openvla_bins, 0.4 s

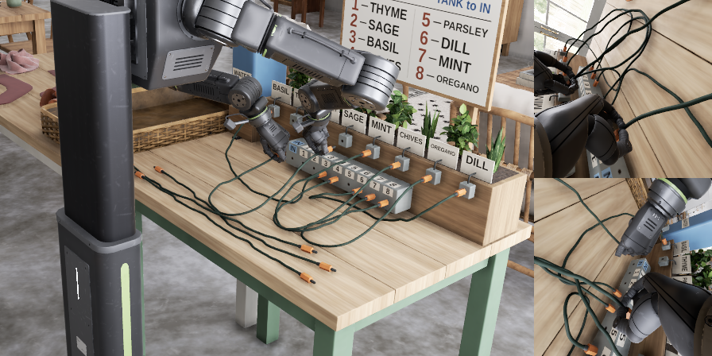R 140 -57 1924, 42 84 34, -42 -16 90, 0, tips 15 33 90, 15 47 92, 5 38 52, -9 36 47, -19 36 43. L 19 -51 2025, 3 63 77, -79 -46 41, 0, tips 13 -33 90, 16 -46 91, 5 -38 53, -8 -36 47, -18 -35 43. Base. Camera 826, 4 -92 -39

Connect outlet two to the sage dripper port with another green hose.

140 114 168 122 93 113 0 128 128 128 128 128 128 128 128 128 128 128 128 128 128 128 169 152 141 126 160 149 0 128 128 128 128 128 128 128 128 128 128 128 128 128 128 128 128 128 128
